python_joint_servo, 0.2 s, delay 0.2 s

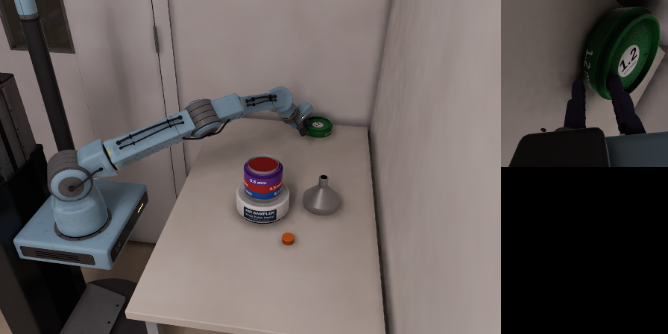R joints -31 73 41 39 -68 49 -79, 679 550 22, 46 38 -80, 62 51 60, 25. Torso joints 424. Base. Camera 736 -932 890, -14 81 -58, 99 17 0
arm.servo_j([-0.535, 1.282, 0.718, 0.683, -1.185, 0.851, -1.371])
arm.gripper.move(0.025)
torso.move(0.424)
base.move(0.000, 0.000, 0.000)

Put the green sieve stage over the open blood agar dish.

arm.servo_j([-0.540, 1.243, 0.712, 0.665, -1.125, 1.181, -1.577])
